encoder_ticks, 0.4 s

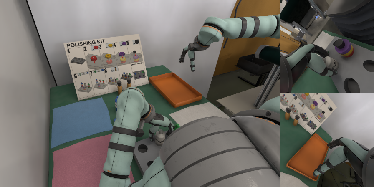R joints 96 45 -77 96 -146 90 -130, 576 -62 210, 0 0 -100, 100 0 0, 81, tips 13 -10 103, 18 89 104, 3 90 105. L joints 16 28 -6 127 116 -129 0, 335 162 68, 0 -2 -100, 3 100 -2, 50, tips 13 -8 105, 18 -70 106, 3 -71 105. Torso joints 240. Base. Camera -11 349 532, 78 -25 -58, -30 -95 0
3138,2560,1169,3139,381,3069,569,81,13,-10,103,18,89,104,3,90,105,2226,2363,1979,3492,3366,579,2046,50,13,-8,105,18,-70,106,3,-71,105,240,0,0,2048

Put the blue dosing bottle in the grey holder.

3138,2560,1169,3139,381,3069,569,81,13,-10,103,18,89,104,3,90,105,2247,2394,1974,3507,3393,590,2077,51,13,-7,105,18,-71,106,3,-71,105,241,0,0,2048
